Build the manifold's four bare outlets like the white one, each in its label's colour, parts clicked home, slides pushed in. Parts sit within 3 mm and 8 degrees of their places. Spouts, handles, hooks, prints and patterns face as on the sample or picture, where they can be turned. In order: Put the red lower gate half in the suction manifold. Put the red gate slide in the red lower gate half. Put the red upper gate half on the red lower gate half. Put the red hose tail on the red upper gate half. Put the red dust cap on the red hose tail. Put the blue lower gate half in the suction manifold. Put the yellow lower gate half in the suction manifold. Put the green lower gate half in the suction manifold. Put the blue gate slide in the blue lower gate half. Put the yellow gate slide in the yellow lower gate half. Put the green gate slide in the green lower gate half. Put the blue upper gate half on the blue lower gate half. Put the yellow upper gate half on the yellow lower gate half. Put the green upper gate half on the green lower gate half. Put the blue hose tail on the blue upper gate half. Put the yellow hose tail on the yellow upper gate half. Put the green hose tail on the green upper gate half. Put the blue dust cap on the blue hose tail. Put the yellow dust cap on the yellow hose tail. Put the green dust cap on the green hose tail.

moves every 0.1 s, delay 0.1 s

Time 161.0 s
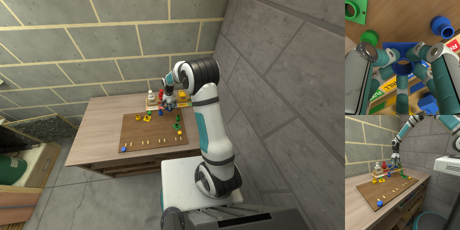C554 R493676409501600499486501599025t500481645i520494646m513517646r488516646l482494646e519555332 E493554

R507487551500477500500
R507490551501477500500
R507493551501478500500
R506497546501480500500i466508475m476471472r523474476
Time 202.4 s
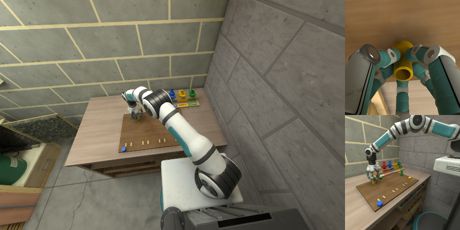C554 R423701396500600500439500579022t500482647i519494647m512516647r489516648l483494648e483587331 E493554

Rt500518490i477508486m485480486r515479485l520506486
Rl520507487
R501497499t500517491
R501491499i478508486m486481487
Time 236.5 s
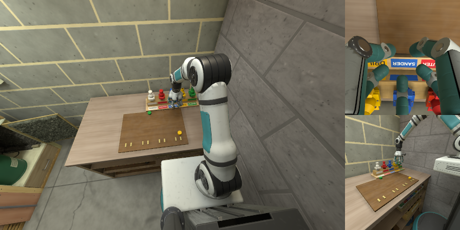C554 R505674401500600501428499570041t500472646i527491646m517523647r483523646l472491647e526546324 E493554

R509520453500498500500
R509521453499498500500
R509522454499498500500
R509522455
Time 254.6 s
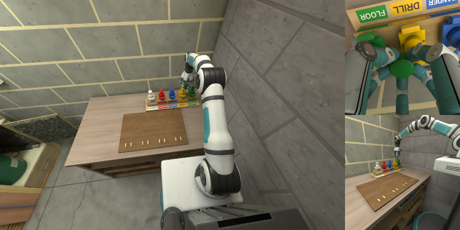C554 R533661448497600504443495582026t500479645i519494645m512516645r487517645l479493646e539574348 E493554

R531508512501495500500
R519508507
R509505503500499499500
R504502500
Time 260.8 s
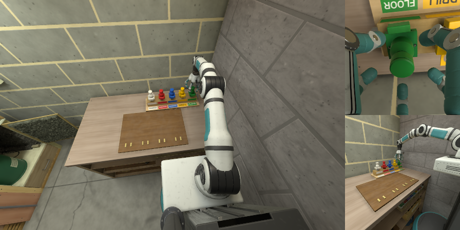C554 R544671453499600503438497578079t500452646i545485646m528539646r472539646l455485646e542584352 E493554

R500484498
R497474491
R491468481500499500500
R484470469499498500500
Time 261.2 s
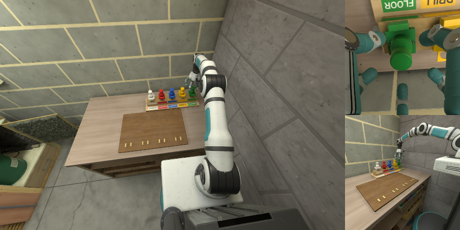C554 R543663451499600503438497578079t500452646i545485646m528539646r472539646l455485646e541574348 E493554

R480478459499498500500
R478485454499498500500
R477489453499498500500
R476493454499498500500
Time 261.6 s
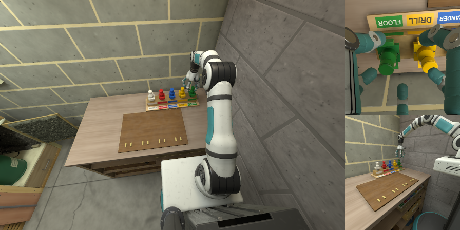C554 R534654433499600502435498576079t500452646i545485646m528539646r472539646l454485646e537554334 E493554

R477495454499497500500
R477496453498497500500
R477497454498498500500
R480499459499498500500
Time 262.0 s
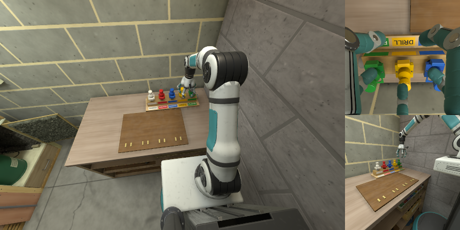C554 R523653413500600501432499574079t500452646i545485646m528539646r472539646l454485646e533542321 E493554

R483501466
R489502476499499500500
R494502485
R498501493
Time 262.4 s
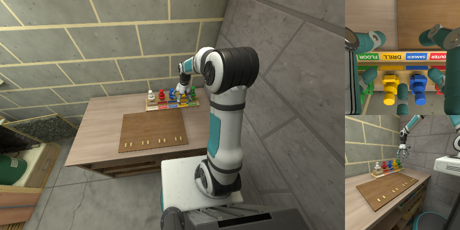C554 R516653400500600501431500572079t500452646i545485646m528539646r472539646l454485646e532538314 E493554

hold
hold
hold
hold
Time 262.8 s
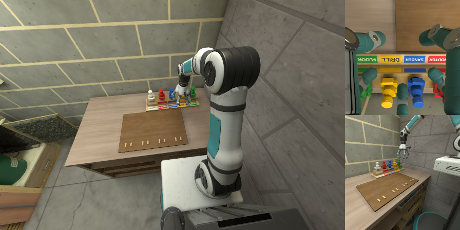C554 R515654399500600500431500572079t500452646i545485646m528539646r472539646l454485646e532538314 E493554

hold
hold
hold
hold
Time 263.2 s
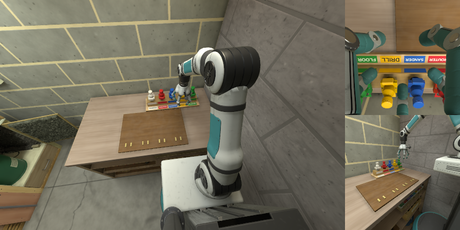C554 R516654399500600500431500572079t500452646i545485646m528539646r472539646l454485646e532538314 E493554

hold
hold
hold
hold
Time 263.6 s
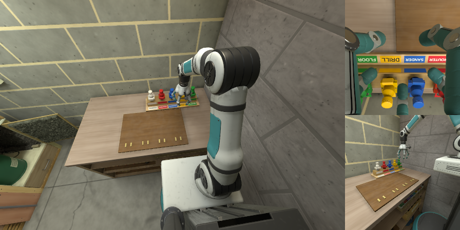C554 R516654399500600500431500572079t500452646i545485646m528539646r472539646l454485646e532538314 E493554

done
